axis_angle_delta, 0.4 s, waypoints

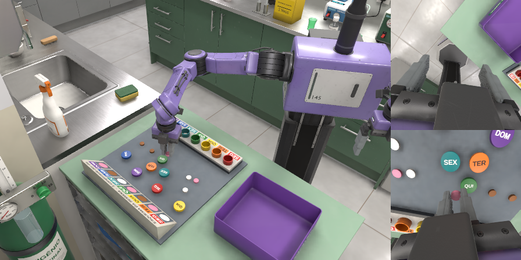R 372 -577 971, 0 0 -100, -12 -99 0, 18. L 487 44 1206, 0 0 -100, 0 -100 0, 94. Base. Camera 1191 -340 1845, -73 -12 -67, -17 98 1

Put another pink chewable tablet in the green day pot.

right position: -9.4 6.2 0.1; rotation: 0.03 0.53 0.85 1.0; gripper: 1.5
left position: 0.0 0.0 0.0; rotation: -0.37 -0.93 -0.01 0.1
base: 0.1 0.0 -0.1
